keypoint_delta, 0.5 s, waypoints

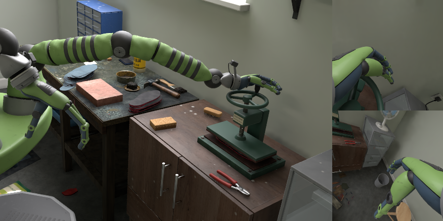R -238 490 810, 0 100 0, 98 0 -17, 118, tips 15 -28 141, 23 110 144, 6 110 144. L 469 554 1368, 84 18 -52, -53 0 -85, 10, tips 15 -29 146, 23 -53 144, 6 -53 144. Camera 849, 3 44 90, 100 -7 0

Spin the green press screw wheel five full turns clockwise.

R500500500500500501500500501 L512502440496498494502499502t499501500i499501499m500500500
